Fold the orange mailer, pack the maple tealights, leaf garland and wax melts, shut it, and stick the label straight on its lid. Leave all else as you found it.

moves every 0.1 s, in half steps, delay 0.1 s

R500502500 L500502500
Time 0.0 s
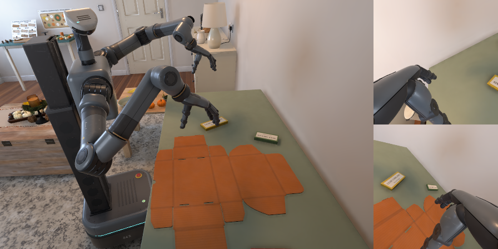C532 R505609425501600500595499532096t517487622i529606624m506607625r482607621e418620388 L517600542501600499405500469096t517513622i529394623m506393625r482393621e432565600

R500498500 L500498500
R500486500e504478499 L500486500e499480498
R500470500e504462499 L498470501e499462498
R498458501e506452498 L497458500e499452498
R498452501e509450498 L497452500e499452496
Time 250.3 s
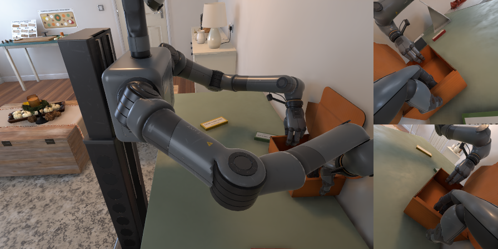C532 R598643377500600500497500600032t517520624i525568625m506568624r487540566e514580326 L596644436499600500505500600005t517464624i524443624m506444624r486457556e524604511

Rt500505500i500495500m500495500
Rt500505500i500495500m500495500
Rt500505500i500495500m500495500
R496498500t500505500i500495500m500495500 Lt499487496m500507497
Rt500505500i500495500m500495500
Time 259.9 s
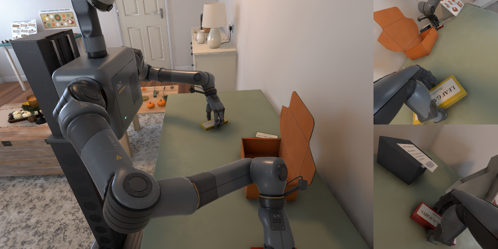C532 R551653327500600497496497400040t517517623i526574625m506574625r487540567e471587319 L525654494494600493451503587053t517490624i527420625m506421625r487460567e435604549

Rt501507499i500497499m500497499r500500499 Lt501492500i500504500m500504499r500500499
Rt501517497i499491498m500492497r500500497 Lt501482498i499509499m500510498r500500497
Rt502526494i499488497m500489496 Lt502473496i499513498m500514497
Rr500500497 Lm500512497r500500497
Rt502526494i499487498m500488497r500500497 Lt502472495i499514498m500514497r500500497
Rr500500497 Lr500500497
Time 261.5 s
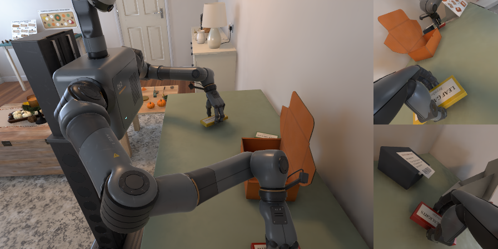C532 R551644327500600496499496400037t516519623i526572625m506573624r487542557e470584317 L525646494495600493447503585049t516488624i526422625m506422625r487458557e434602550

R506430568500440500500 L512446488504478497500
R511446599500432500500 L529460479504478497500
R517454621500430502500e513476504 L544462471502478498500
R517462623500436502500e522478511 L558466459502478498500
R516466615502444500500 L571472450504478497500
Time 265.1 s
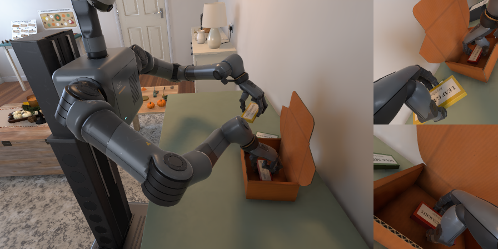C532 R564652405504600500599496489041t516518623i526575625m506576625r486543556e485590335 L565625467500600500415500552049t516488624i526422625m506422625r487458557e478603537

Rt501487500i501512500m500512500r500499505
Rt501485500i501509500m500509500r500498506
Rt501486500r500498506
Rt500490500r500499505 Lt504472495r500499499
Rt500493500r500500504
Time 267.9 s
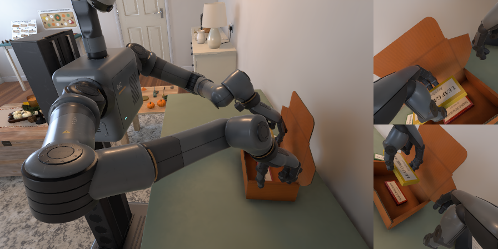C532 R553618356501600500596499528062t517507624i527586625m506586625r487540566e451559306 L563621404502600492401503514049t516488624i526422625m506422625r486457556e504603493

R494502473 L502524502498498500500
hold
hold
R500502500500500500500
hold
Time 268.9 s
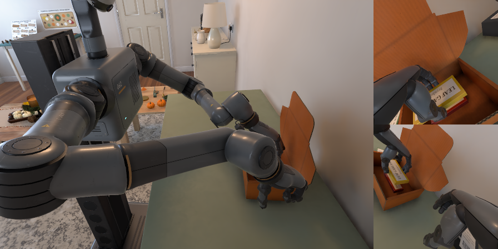C532 R551618344501600500595499532062t517507624i527586625m506586625r487540566e445555305 L564640404502600491401503511049t516488624i526422625m506422625r486457556e500609493

L498546500
L498526500t502486498i500507499m500507498
Lt500499500i500501500m500501500
Lt500501500i500499500m500499500
Lt500501500i500498500m500498500
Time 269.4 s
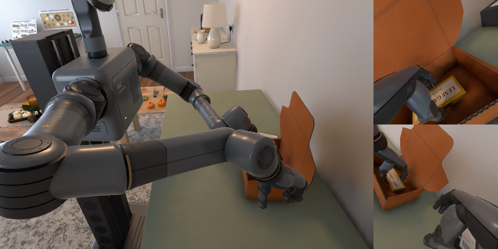C532 R551618344501600500595499532062t517507624i527586625m506586625r487540566e445555305 L563648403502600491401503511051t517489624i526422625m506422624r486457556e498611493

Lt500501500i500498500m500498500
Lt500502500i500497500m500498500
Lt500507500i501491500m500491500r500502504
Lt500508500i501490500m500490500r500503506
Lt500505500r500502507
Lr500501506
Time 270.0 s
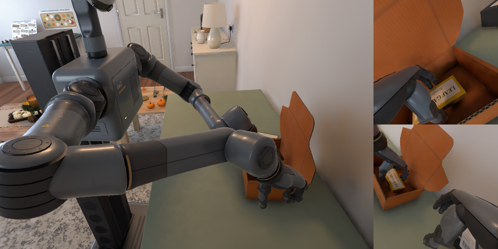C532 R551618344500600500595500532062t517507624i527586625m506586625r487540566e445555305 L563648404502600491401503511068t516496624i527412625m506413625r487459560e498611493

Lr500500504
Lr500500503
Lt501499500
hold
hold
L500440500
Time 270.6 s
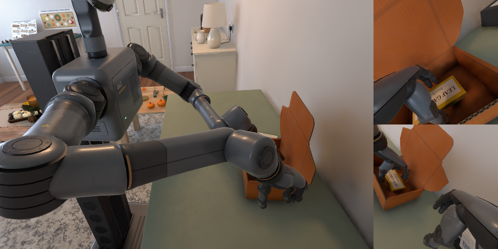C532 R551618344501600500595499532062t517507624i527586625m506586625r487540566e445555305 L563648404502600491401503511072t517497624i528409625m506409625r487460566e498611493

L502382500t500503500i500497500m500496500
L500380500t500505500i500495500m500495500e534454495
L498412502502506500500
L500448510503530495500
L499474522505556491500m500499500
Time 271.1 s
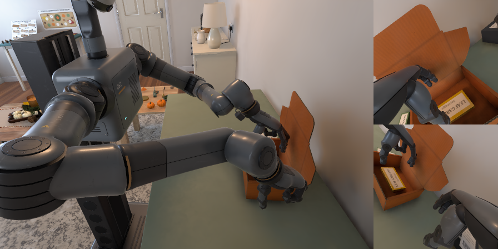C532 R551618344501600500595499532062t517507624i527586625m506586625r487540566e445555305 L563624404502600491401504516081t517502624i528405625m506405625r487460567e503604493

L498486541504568489500
L497492557507570491500
L497494571507570491500
L498496579505570491500
L503500585505570491500
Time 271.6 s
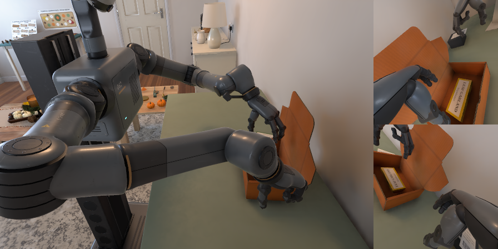C532 R551618344501600500595499532062t517507624i527586625m506586625r487540566e445555305 L563620418507600494431509572082t517502624i528404625m506404625r487460567e500599513

L506502588507570491500
L511504595507568491500
L518508602505568491500
L531512611505570491500
L543520609507570491500
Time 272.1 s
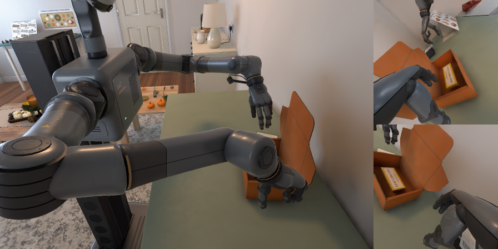C532 R551618344501600500595499532062t517507624i527586625m506586625r487540566e445555305 L567621447513599492498508600082t517502624i528404625m506404625r487460567e494589529

L562536584507566493500
L571552552505558493500
L548580525503538495500
L521596507504520497500
L505568503504508499500
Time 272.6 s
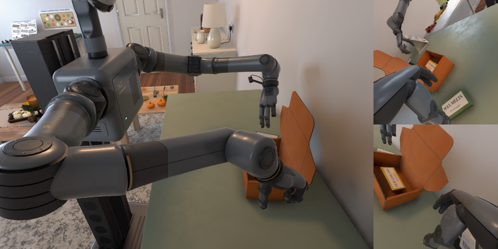C532 R551618344500600500595500532062t517507624i527586625m506586625r487540566e445555305 L580635460514598489540505592082t517502624i528404625m506404625r487460567e502589518

hold
hold
L500504500
L500508500t500498500i500502500m500502500
L496524499t500497500i500501500
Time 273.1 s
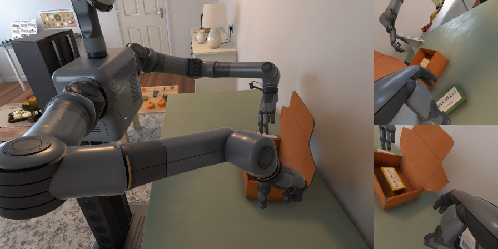C532 R551618344501600500595499532062t517507624i527586625m506586625r487540566e445555305 L580640460515598490542503591082t517502624i528404625m506404625r487460567e503591514

L494542499t500489501i500504501m500506500r500500498
L494550499t500498500i500501500m500501500r500500501
L498546500t500502500m500499500r500500501
L500542500i500499499r500500501
L500536500
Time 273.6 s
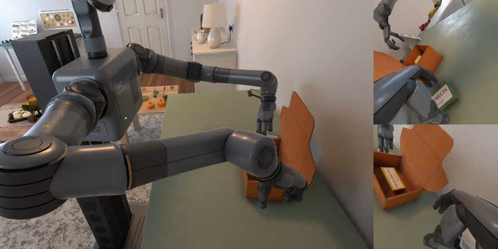C532 R551618344501600500595499532062t517507624i527586625m506586625r487540566e445555305 L579650460514598490542503591075t517498624i528407625m506407625r487460567e502595513

L500522500
hold
Lt500496500i499506500m500506500
Lt500490500i499511500m500511500
Lt500489500i499513500m500512500
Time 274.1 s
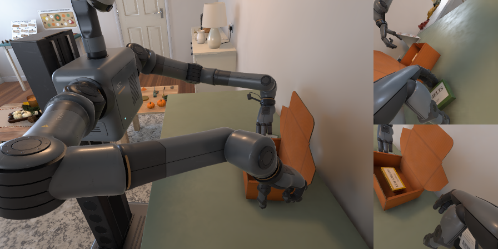C532 R551618344501600500595499532062t517507624i527586625m506586625r487540566e445555305 L579653460515598490542503591075t517500624i528408624m506409625r487460567e502596512

Lt500489500i499513500m500512500
Lt501489500i499512500m500510500
Lt501489500i500505500m500505500
Lt501490500i500505500m500504500
Lt501497500i500502500m500503499
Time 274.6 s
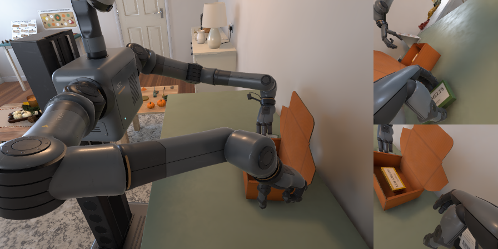C532 R551618344501600500595499532062t517507624i527586625m506586625r487540566e445555305 L579653460515598490542503591050t516489624i526421625m506423625r487460567e502596511

Lt502488499i499507499m500508498r500500498
Lt502478496i499511498m500513496r500500497
Lt502474496i499512498m500514496r500500497
Lt503472495i499513498m500515496r500500497
Lm500516496r500500497
Lr500500497
Lr500500497
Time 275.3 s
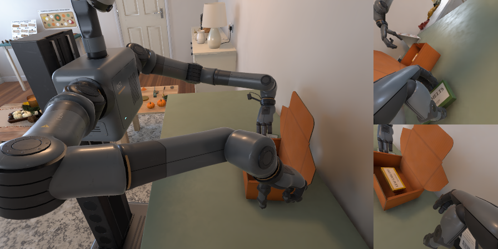C532 R551618344501600500595499532062t517507624i527586625m506586625r487540566e445555305 L579653460515598490542503591046t516488624i526425624m506425625r487460562e502596512

hold
Lr500499497
L500504500
L500496500
L500468502500498500500r500499499e501480518
L500424500500494500500e501468530
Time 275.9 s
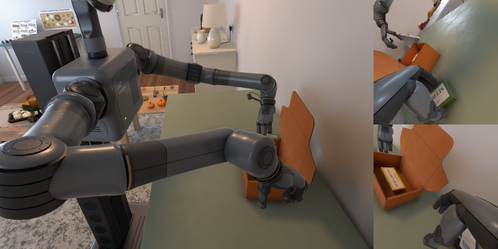C532 R551618344500600500595500532062t517507624i527586625m506586625r487540566e445555305 L579653460514598490542503591046t516488624i526425624m506425625r487459558e502596512

L493408495500476500500e489472548
L482422489500452500500e466482570
L468440479500436500500
L455448469498432500500
L443454458498432500500
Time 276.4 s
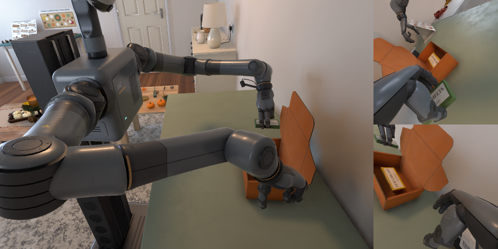C532 R551618344500600500595500532062t517507624i527586625m506586625r487540566e445555305 L576633458517598497510502599046t516488624i526425624m506425625r487458557e496591526

L437458449498432500500
L439460443498432500500t501472494r500499499
L444460440496432501500
L455462430496432501500
L466462410498430500500
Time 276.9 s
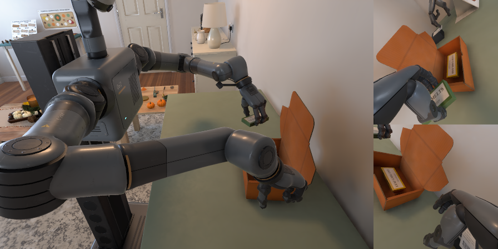C532 R551618344500600500595500532062t517507624i527586625m506586625r487540566e445555305 L560621445516598507447502585046t516488623i526425624m506425625r486457556e489590535

L487474393500434500500t503474495i499511498m500514495
L516496382500440500500
L534516377500444500500t502475496i499510498m500514496
L538532381500446500500t502476496m500513496
L529550402500452500500
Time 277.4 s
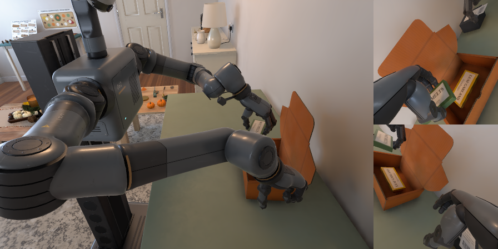C532 R551618344500600500595500532062t517507624i527586625m506586625r487540566e445555305 L559617416509599515408503540046t516488623i526425624m506425625r486457556e506595504

L517568441500462500500
L508562474500474498500
L503534495
hold
hold
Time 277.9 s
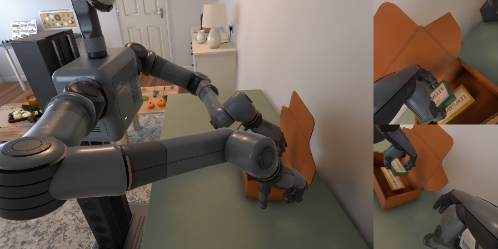C532 R551618344500600500595500532062t517507624i527586625m506586625r487540566e445555305 L563629402505598517401503511046t516488623i526425624m506425625r486457556e507598482

hold
L500528500e500498502
L500554500e496506503
L500562500
L500558500
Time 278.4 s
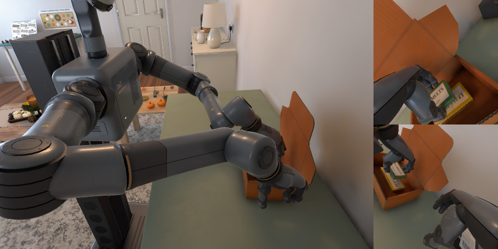C532 R551618344501600500595499532062t517507624i527586625m506586625r487540566e445555305 L563635402505598517401503511046t516488623i526425624m506425625r486457556e506599483

L500546500
L500528500t501482498i500507499m500510497
L498514500t500494500i500503500m500504499
Lt500501500i500499500m500499500
Lt500501500i500499500m500499500
